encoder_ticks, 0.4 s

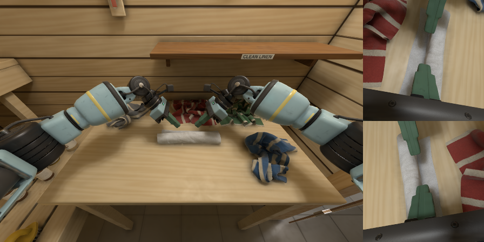R joints 113 30 -77 74 -66 73 -48, 604 -72 867, -10 65 -75, 99 -1 -13, 0. L joints 111 23 -73 71 -71 73 -44, 602 19 866, -11 -65 -75, -99 1 13, 0. Torso joints 316. Base. Head 0 42. Camera 226 0 1223, 74 0 -67, 0 -100 0
3331,2389,1172,2889,1299,2873,1499,0,3307,2304,1219,2859,1235,2883,1542,0,316,0,0,2048,2047,2525

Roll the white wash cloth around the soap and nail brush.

3328,2417,1172,2954,1292,2858,1533,0,3302,2332,1218,2925,1228,2869,1580,0,316,0,0,2048,2046,2525
